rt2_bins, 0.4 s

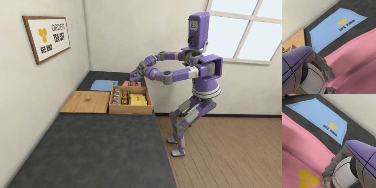R 616 -279 25, 0 0 -100, 100 -3 0, 0, tips 15 37 124, 21 50 125, 5 47 125, -13 47 122. L 622 -95 37, 0 1 -100, -100 3 0, 20, tips 14 -29 124, 23 -64 127, 4 -65 125, -13 -65 122. Base. Camera 715 1122 648, -13 -86 -49, -99 10 10

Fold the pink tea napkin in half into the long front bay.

0 128 128 128 128 128 128 255 128 128 128 128 128 128 128 128 128 128 128 128 131 128 128 130 127 127 135 128 131 128 127 127 128 128 125 129 128 125 128 128 128 128
